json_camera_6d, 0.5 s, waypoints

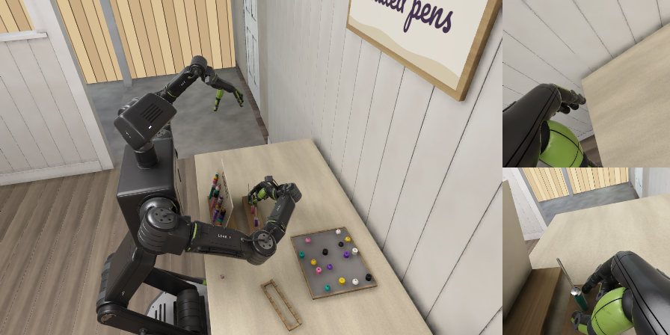R -2 132 1415, -74 54 40, -1 -61 79, 15, tips 15 26 124, 15 68 125, 7 44 71, -10 40 64, -22 40 57. L -101 -272 1471, 5 79 62, -95 22 -21, 96, tips 15 12 123, 21 -106 124, 4 -106 125, -13 -107 122, -28 -104 102. Base. Camera 1035, -5 -79 -62
{"right": {"position": [-0.002, 0.132, 1.415], "rotation": [-0.676, -0.582, -0.453, -0.009, -0.607, 0.794], "gripper": 0.015, "thumb": [0.015, 0.026, 0.124], "index": [0.015, 0.068, 0.125], "middle": [0.007, 0.044, 0.071], "ring": [-0.010, 0.040, 0.064], "little": [-0.022, 0.040, 0.057]}, "left": {"position": [-0.101, -0.272, 1.471], "rotation": [0.296, 0.578, -0.760, -0.954, 0.218, -0.206], "gripper": 0.096, "thumb": [0.015, 0.012, 0.123], "index": [0.021, -0.106, 0.124], "middle": [0.004, -0.106, 0.125], "ring": [-0.013, -0.107, 0.122], "little": [-0.028, -0.104, 0.102]}, "base": [0.000, 0.000, 0.000]}

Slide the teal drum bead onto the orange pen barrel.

{"right": {"position": [0.023, 0.115, 1.402], "rotation": [-0.676, -0.582, -0.453, -0.009, -0.607, 0.794], "gripper": 0.015, "thumb": [0.015, 0.026, 0.124], "index": [0.015, 0.067, 0.125], "middle": [0.006, 0.044, 0.074], "ring": [-0.010, 0.040, 0.065], "little": [-0.021, 0.039, 0.060]}, "left": {"position": [-0.102, -0.272, 1.471], "rotation": [0.296, 0.579, -0.760, -0.954, 0.219, -0.206], "gripper": 0.096, "thumb": [0.015, 0.012, 0.123], "index": [0.021, -0.106, 0.124], "middle": [0.004, -0.106, 0.125], "ring": [-0.013, -0.107, 0.122], "little": [-0.028, -0.104, 0.102]}, "base": [0.000, 0.000, 0.000]}
